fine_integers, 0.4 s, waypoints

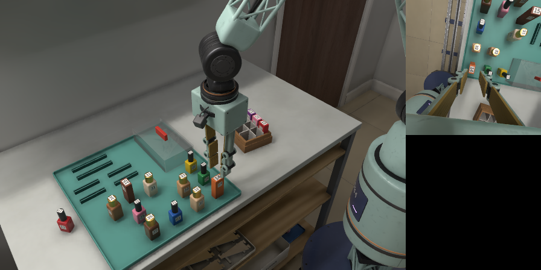R 588 119 121, -1 -3 -100, 76 -65 1, 38. Base. Camera 528 831 827, 11 -76 -64, -99 -13 -2
58802,11932,12112,28357,13027,-236,3819,0,0,0

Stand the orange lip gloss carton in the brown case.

59155,13104,11574,28848,12462,-30,3819,-1,2,1
